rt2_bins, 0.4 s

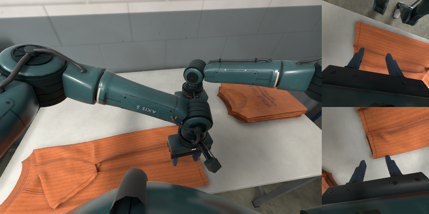R 483 -175 911, 0 0 -100, 0 100 0, 52. L 307 -119 918, 0 1 -100, -8 100 1, 58. Base. Head -9 46. Camera 109 -12 1373, 69 -10 -72, -15 -99 0

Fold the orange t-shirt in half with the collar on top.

0 127 131 113 128 128 128 127 119 94 105 128 128 113 128 128 128 128 128 128
